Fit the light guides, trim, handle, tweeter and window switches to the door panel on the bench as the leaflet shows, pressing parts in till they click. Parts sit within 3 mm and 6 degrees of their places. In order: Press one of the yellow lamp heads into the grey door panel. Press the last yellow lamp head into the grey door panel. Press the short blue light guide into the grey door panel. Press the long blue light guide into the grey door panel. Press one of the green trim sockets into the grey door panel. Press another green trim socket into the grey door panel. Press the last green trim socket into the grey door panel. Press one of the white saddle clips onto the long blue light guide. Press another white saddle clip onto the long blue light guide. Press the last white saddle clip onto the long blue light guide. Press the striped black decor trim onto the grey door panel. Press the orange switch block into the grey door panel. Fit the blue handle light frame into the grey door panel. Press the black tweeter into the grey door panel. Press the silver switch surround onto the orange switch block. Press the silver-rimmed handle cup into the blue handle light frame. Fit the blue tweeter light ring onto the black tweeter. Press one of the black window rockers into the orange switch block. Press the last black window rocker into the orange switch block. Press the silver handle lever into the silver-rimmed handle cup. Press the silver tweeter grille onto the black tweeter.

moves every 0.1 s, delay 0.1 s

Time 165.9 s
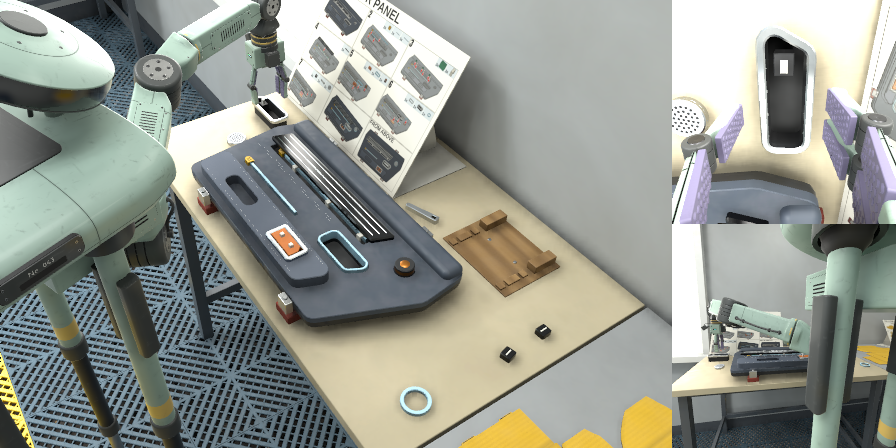C544 R457753629500600499584501554064e410698553

hold
hold
R501505499501500500500
R500511499
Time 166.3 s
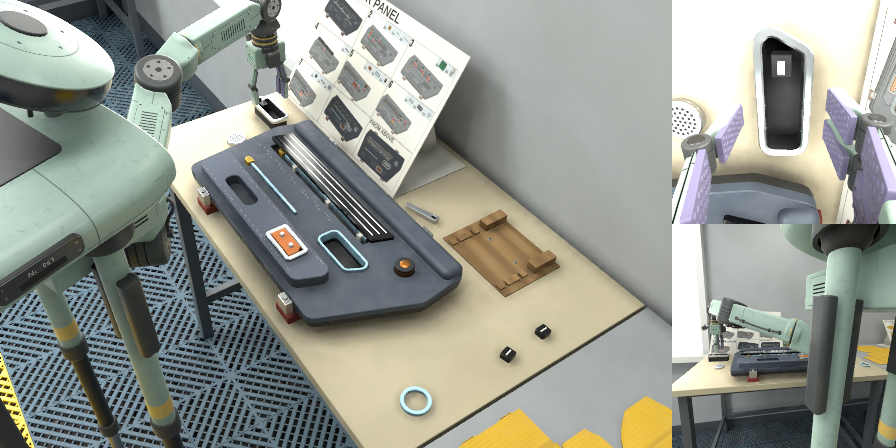C544 R458753629500600500584500554064e410699553

R500515500
R500516500
R500512500
R500508500500500500477
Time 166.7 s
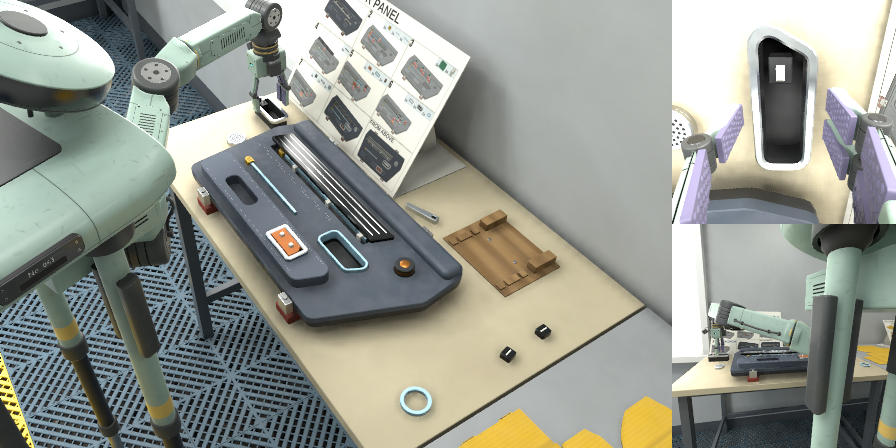C544 R458760629500600500584500554064e408701553

hold
hold
R500500500
hold
